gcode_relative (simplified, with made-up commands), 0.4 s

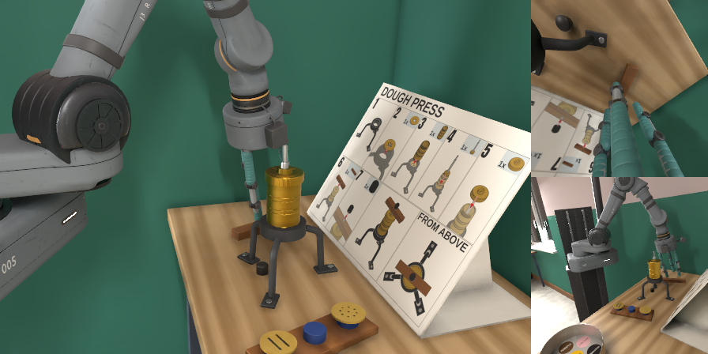R 375 407 59, 10 21 -97, -95 -27 -15, 55. Base. Camera 525 -483 438, -16 93 -34, 98 17 1

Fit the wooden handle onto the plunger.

G91 G1 X0.0 Y1.3 Z-6.0 A-1.7 B0.9 C-0.3 S55.5
